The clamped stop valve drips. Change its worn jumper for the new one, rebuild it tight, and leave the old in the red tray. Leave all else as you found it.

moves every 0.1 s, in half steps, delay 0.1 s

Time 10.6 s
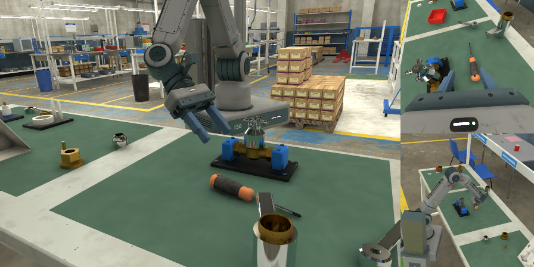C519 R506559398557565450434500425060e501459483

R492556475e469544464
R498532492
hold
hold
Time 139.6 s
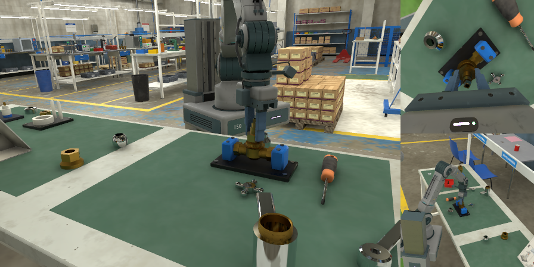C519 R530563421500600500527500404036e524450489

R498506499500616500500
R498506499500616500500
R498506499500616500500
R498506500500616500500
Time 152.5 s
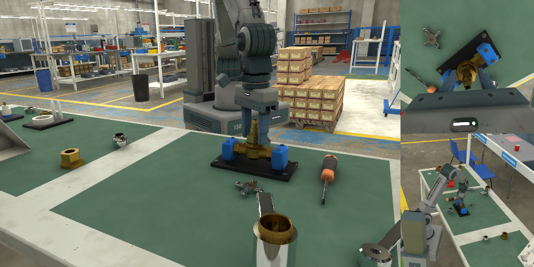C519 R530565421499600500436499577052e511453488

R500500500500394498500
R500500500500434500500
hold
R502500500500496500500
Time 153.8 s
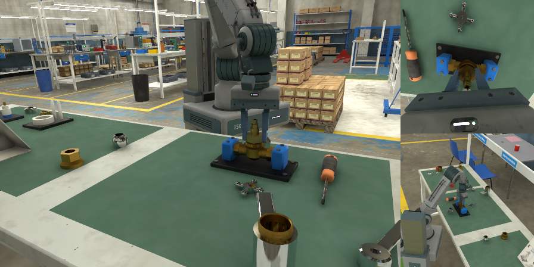C519 R530565421500600500404500526036e506455487

R500500500500574500500
R500500500500604500500e528492504
R500500500500612500500
R500500500500614500500
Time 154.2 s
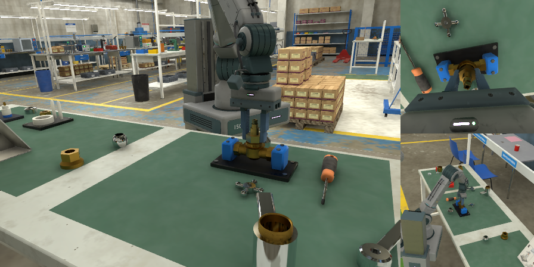C519 R530565421500600500424500565036e509453488

R500500500500616500500
R500500500500616500500
R500500500500614500500
R500500500500614500500
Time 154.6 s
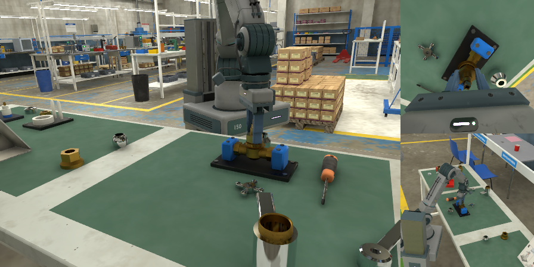C519 R530565421500600500505500600036e518451488

R500500498500614500500
R500500498500614500500
R500500498500614500500
R500500498500616500500
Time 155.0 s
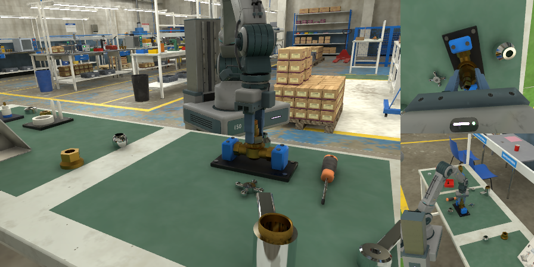C519 R530565421500600500576500565036e525451489

R500500498500616500500
R500500498500614500500
R500500498500614500500
R500500498500614500500e520502497
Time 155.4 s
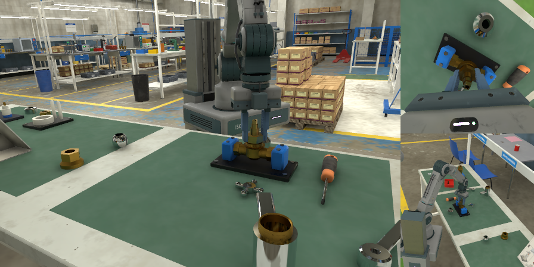C519 R530565421500600500599500488036e531450489

R500500498500614500500
R498500499500614500500
R498500499500616500500
R498500499500616500500
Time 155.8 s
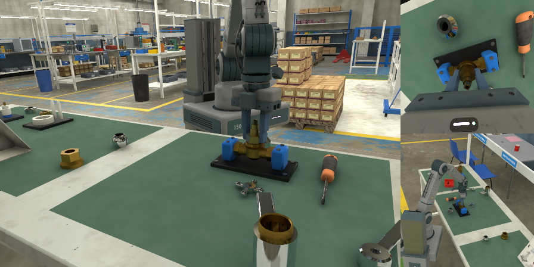C519 R530565421500600500560500420036e536451489

R498500499500614500500
R498500499500614500500
R498500499500616500500
R498500499500616500500
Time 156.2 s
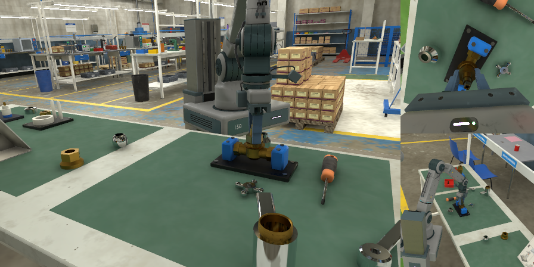C519 R530565421500600500482500402036e543452488

R498500500500614500500
R498500500500614500500
R496500501500614500500
R496500501500602500500
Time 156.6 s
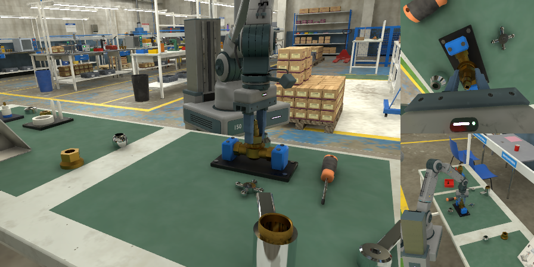C519 R530565421500600500416500446036e550454488

R498500500500584502500
R498500500500566502500
R498500500500554502500e512504499
R498500500500540500500
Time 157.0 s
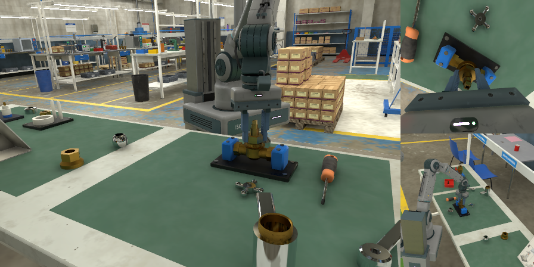C519 R530565420500600500400500497038e554455488

hold
hold
hold
hold
R498500500500506500527
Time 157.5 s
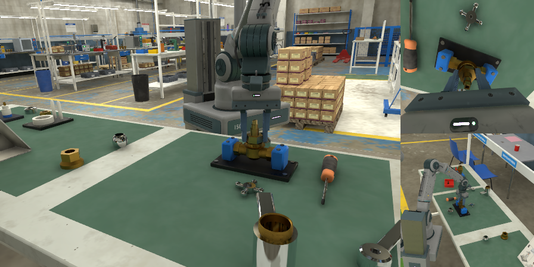C519 R530565420500600500400500508039e554455488

hold
hold
hold
R500496500500494500500
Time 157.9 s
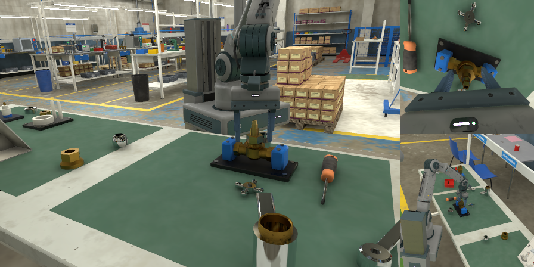C519 R530565421500600500401500510066e554455488

R500476500500462500500
R500454500500426500500
R500440502500406500500
R503440505500398500500
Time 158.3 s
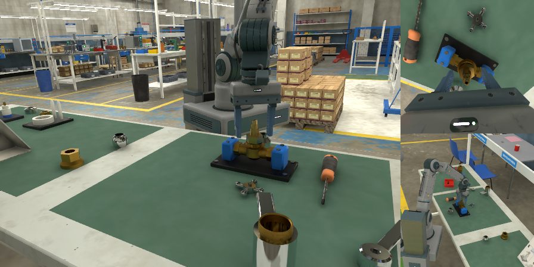C519 R530559421500600500403500476066e549451492

R504448509500396500500
R506456515500396500500
R509468522500396500500
R511482528500396500500
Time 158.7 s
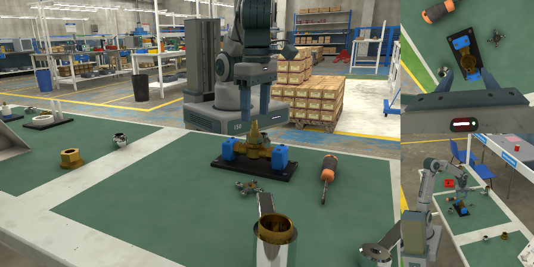C519 R531549422500600500437500422066e544447498

R514496532500396500500
R512504532502396500500
R514510532502396500500
R513514530500396500500
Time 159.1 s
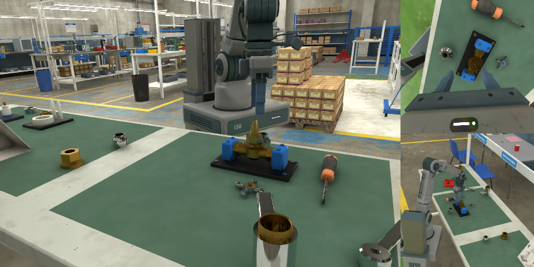C519 R533548429500600500516500401066e539443505

R512518532500396500500
R512520532500396500500
R512522532500396500500
R513524530500396500500
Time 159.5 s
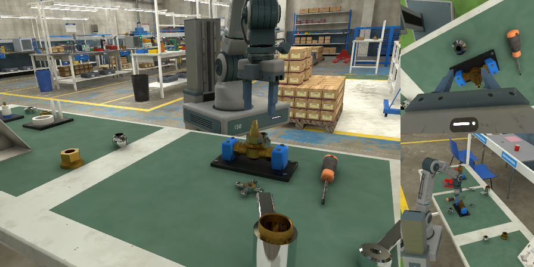C519 R536551435500600500573500431066e536442507

R512528532500396500500
R512534532502396500500
R512544532502396500500
R511552528500398500500
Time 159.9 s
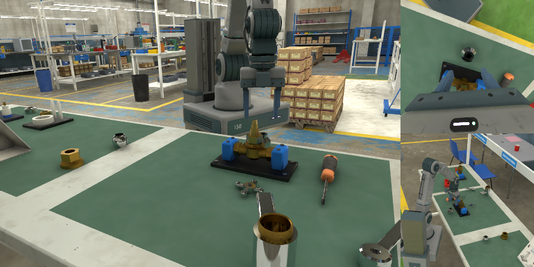C519 R538558443500600500600500508066e535442508

R510550524500412500500
R508540517500432500500
R504522509500462500500
hold
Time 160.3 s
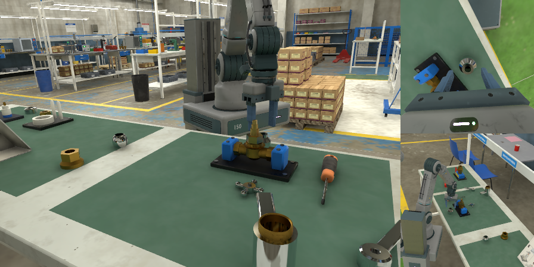C519 R540567447500600500579500561066e534443504

hold
hold
R500500500500500500500
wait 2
R498504500
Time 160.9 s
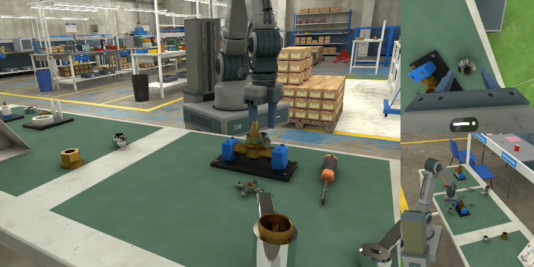C519 R540568447500600500578500563066e534443504

R498520499
R498538499
R500548498
R500546500
